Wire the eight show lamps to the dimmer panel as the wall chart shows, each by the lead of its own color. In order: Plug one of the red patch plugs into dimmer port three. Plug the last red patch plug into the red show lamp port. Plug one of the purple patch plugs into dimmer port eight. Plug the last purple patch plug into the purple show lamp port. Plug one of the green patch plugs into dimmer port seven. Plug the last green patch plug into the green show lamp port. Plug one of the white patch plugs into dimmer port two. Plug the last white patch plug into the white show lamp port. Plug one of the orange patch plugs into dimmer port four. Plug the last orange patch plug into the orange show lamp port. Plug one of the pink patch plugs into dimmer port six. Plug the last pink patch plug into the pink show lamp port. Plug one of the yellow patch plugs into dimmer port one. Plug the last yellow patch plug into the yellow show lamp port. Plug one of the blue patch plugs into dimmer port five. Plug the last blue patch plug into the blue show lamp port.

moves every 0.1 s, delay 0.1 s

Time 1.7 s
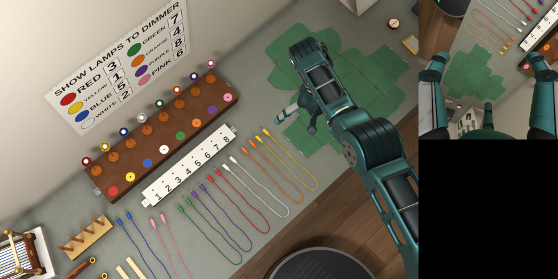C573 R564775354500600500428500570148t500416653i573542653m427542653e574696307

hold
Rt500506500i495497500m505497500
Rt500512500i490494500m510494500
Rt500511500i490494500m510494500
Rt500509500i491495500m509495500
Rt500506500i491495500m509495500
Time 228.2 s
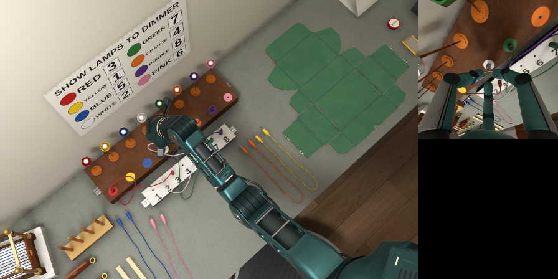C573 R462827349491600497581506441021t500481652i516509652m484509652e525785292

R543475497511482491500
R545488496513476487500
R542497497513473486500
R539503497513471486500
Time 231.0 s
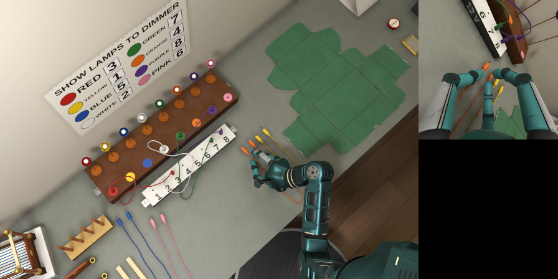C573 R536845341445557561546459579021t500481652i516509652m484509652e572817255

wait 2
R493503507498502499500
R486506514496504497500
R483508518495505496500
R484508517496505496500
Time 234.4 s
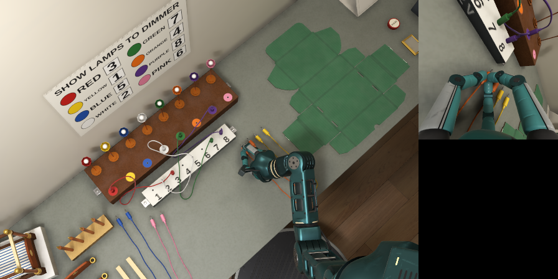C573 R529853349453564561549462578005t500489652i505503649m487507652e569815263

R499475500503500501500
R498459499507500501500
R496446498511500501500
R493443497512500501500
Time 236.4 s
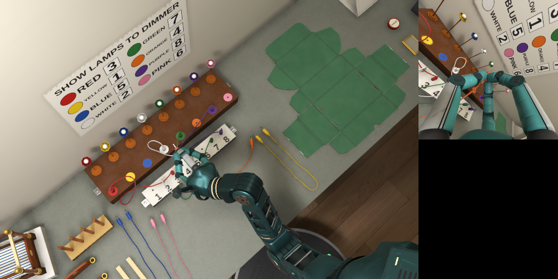C573 R477797329441535573555452568005t500489652i505503649m487507652e553813263

R490551477490498494500
R491554482491498493500
R492556487491498492500
R494557492491499491500
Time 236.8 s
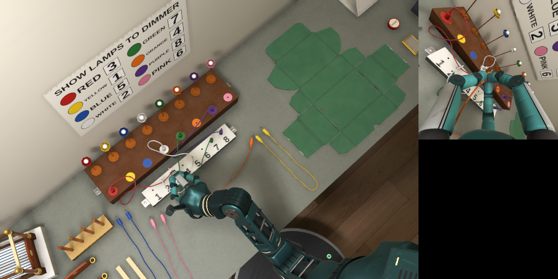C573 R472818318442549566550458575005t500489652i505503649m487507652e557815255

R496552495492500492500
R498543498493500493500
R499532499495500495500
R499520500
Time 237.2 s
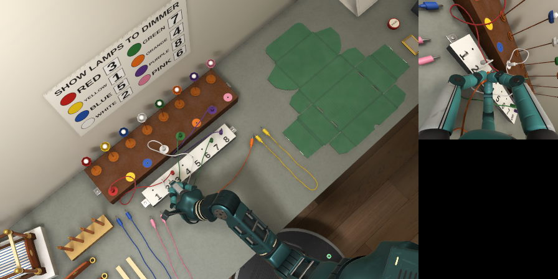C573 R471840316448562559545461580005t500489652i505503649m487507652e557816254

R500512500
R501508499
R500506500
R500505500
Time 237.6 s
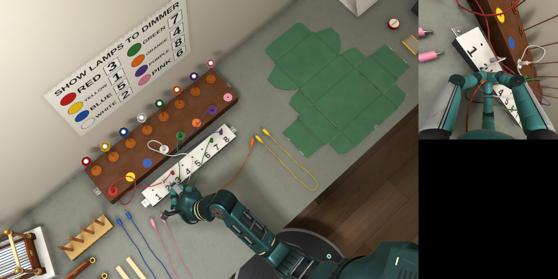C573 R471846316450564558545462581005t500489652i505503649m487507652e557816254

R500505500
hold
hold
hold
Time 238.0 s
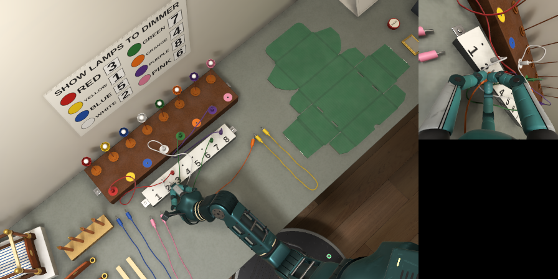C573 R471846315449563558545462581005t500489652i505503649m488507652e557816254

hold
hold
hold
hold
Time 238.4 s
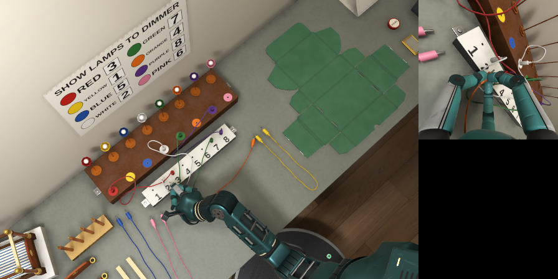C573 R471846315449563558545462581005t500489652i505503649m487507652e557816254

hold
hold
hold
hold
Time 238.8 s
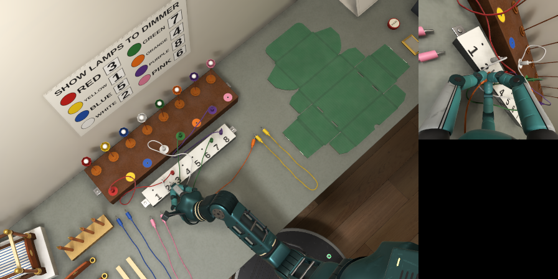C573 R471846315449563558545462581005t500489652i505503649m487507652e557816254

hold
hold
hold
hold
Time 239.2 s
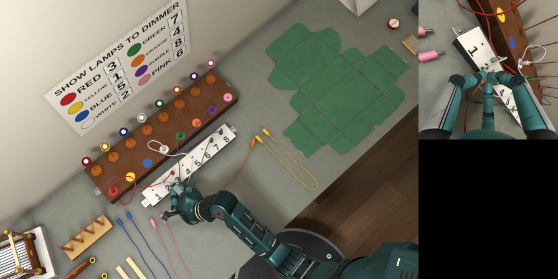C573 R471846315449563558545462581005t500489652i505503649m487507652e557816254

hold
hold
hold
hold
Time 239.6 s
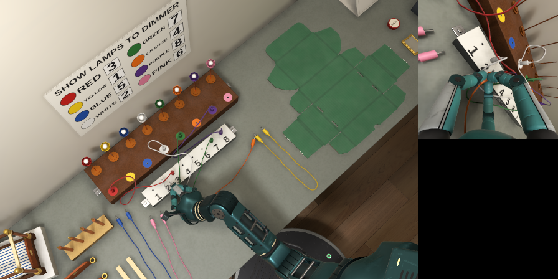C573 R471846315449563558545462581005t500489652i505503649m488507652e557816254

hold
hold
hold
hold
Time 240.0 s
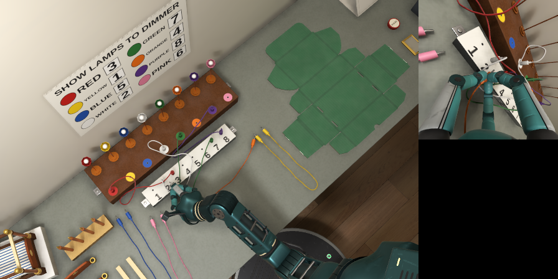C573 R471846315449563558545462581005t500489652i505503649m487507652e557816254

hold
hold
hold
hold
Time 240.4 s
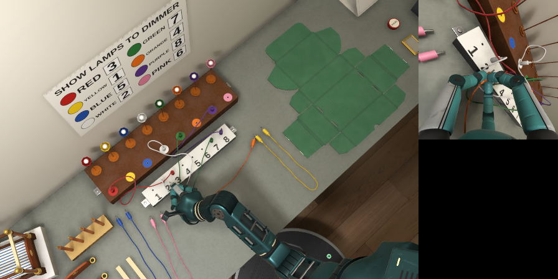C573 R471846315449563558545462581005t500489652i505503649m487507652e557816254

hold
hold
hold
hold
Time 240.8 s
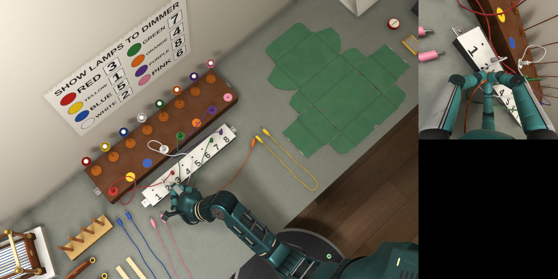C573 R471846315449563558545462581005t500489652i505503649m488507652e557816254

hold
hold
Ri498499499m508495496
R500505500t500505498i499500500m507496497
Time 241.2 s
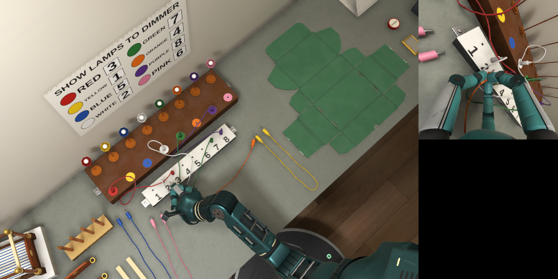C573 R471846315449563558545462581005t500489652i505503649m488507652e557816254

R501506499t500500499i504502502m503498499
R501507498t500495500i508505503m499501500
R502509498t500494500i509505503m498501500
R501509498t500495500i509505503m497501500
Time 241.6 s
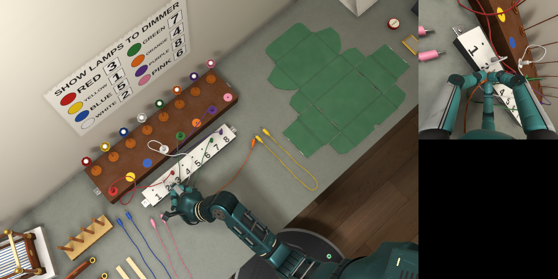C573 R471847315449563559545462581008t500487652i508505650m487507652e557816254

R501507499i505503502
Rt500498501
hold
R500503500
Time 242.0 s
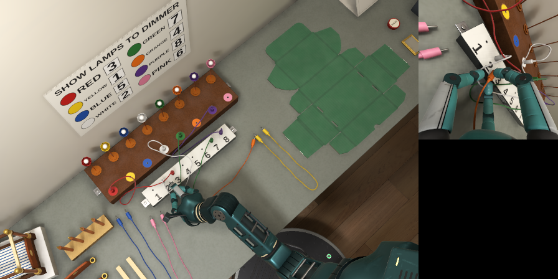C573 R471849315449563558545462581020t500483652i518510653m485509652e558816253

Rt500502500m502499500
Rt500505500m504498501
R500503500t500505500i498499499m504498500
Rt500505500m504498500
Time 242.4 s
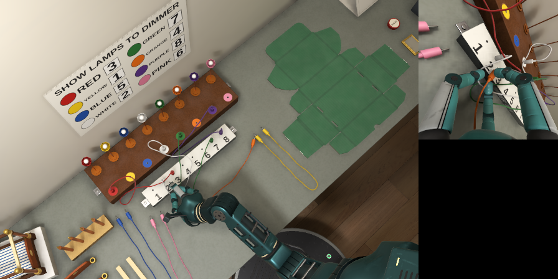C573 R472849314449563558545462581019t500484653i519511653m486508652e558816253

Rt500505500m505497500
Rt500505500i499499500
Rt500505500m505497500
Rt500501499i498499499m502499499
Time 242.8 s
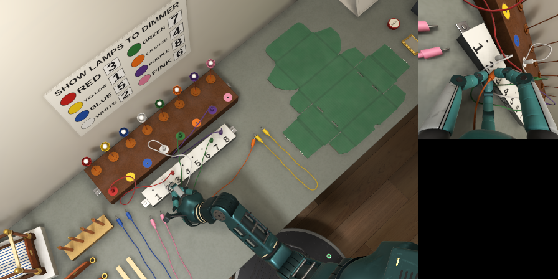C573 R472849314449563558545462581012t500490653i519511653m490506653e558816253

Rt500505497i492495497m507496496
Rt500508496i488493495m510494494
Ri487492494m511494493
Rt500508496i486492494m512493493
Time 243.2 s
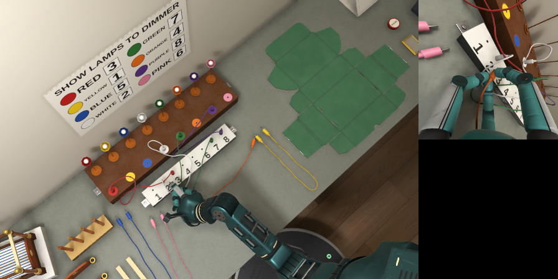C573 R471849315449563558545462581009t500493652i519511653m492504652e558816253

Rt500509495i485491493
Rm513492492
hold
hold
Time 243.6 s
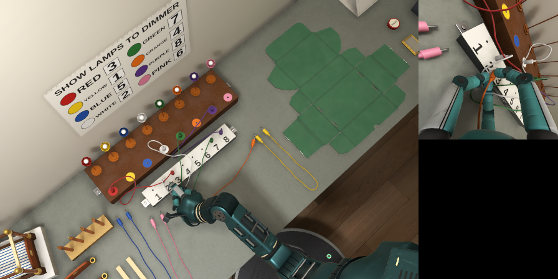C573 R471849315449563558545462581007t500494651i519511653m494504652e558816253

R500498500t500511494i481489491m515491490
R500494500t500512493i480488490m517490489
R500490500t500513493i479488489m518490488
R500488500t500514492i480488488m519489487
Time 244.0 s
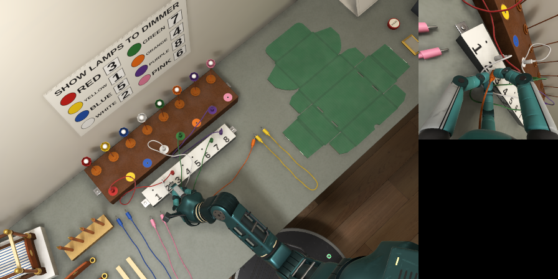C573 R471848315450564558545462581006t500494652i517510653m493504652e558816253

R500484500i479488488m520489486
R501480501499501500500t500515491i478487487m521488485
R502470506493505499500t500516490i477487486m522488484
R503462511486511497500t500517490i476486485m522487483
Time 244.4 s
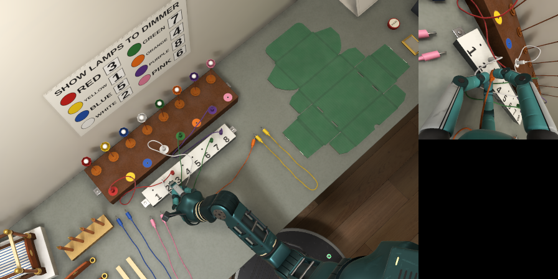C573 R472842315450564558545462581005t500494651i516509653m493504652e557816254

R503466515479516496500t500517489i476486484m523487482
R503478517474520495500t500518489i475485483m524486481
R504487517472522495500t500519488i474485482m525486480
R504491517472522494500i473484482m526485480
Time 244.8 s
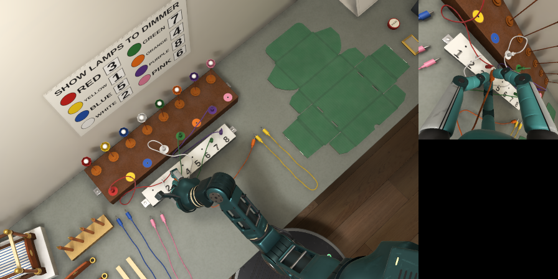C573 R473830320464581547560481578005t500494651i516509652m494504652e547811266

R504495517473521494500t500520487i472484480m527485478
R503498517473521494500t500521486i471483479m527484477
R503502518473521495500m528484477
R503505519473521495500t500522485i470483478m529483475
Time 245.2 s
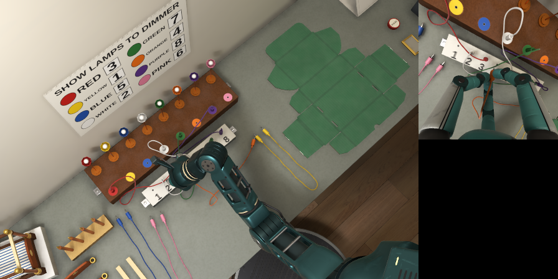C573 R475828326483597520581503559004t500495651i516509652m494504652e538802280

R503510519474521494500t500523484i469482476m530483474
R501514519476519494500i468482476m530482473
R499518516482514496500t500524483i467481475m531482472
R498519512490508498500t500525483i467481474m532482471
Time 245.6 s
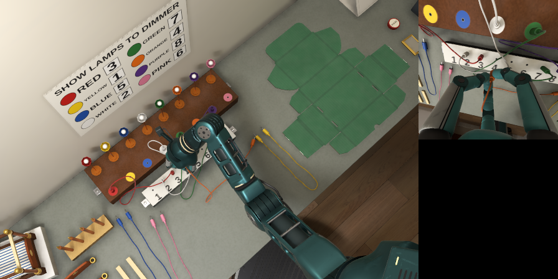C573 R477832333492599486595512530004t500495651i516509652m494504652e535791293

R499516507496503499500t500525482i466480473m533481470
R499511504499501500500t500526481i465480472m533481469
R499506501t500525482i466481473m532481470
Rt500521486i471483479m528484477
